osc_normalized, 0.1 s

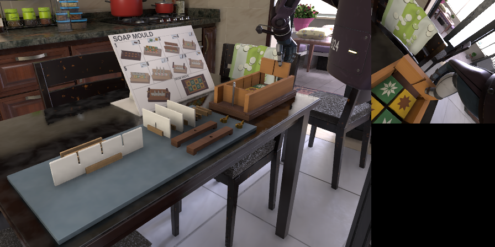R 20 -694 899, -1 6 -100, -58 -81 -4, 8, tips 13 26 105, 18 46 106, 3 46 105, -10 44 103, -23 42 92. Base. Camera 349 471 1166, 4 -91 -42, -100 -4 -1

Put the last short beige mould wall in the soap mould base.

[0.005, 0.001, -0.006, 0.010, 0.007, 0.008, 1.00, 0.000, 0.000, 0.000, 0.000, 0.000, 0.000, 0.000, 0.000, 0.000, 0.000, 0.000, 0.000, 0.000, 0.000, 0.000, 0.000, 0.000, 0.000]
